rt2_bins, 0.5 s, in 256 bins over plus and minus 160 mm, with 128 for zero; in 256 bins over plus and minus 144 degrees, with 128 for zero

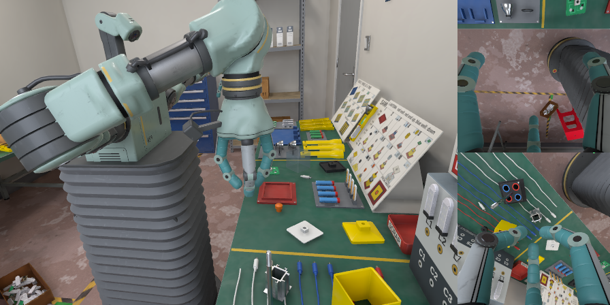R 462 -389 308, -1 1 -100, -23 97 1, 22, tips 0 -20 147, 16 9 146, -16 9 146. L 304 450 315, 0 0 -100, 50 -87 0, 142, tips 0 82 147, 71 -41 147, -71 -41 147. Base. Camera 527 -807 532, -20 91 -37, 98 19 -8

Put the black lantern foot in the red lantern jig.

0 150 85 105 128 128 133 216 128 128 128 128 128 128 128 128 128 128 128 128 128 128 128 0 128 128 128 128 128 128 128 128 128 128 128 128
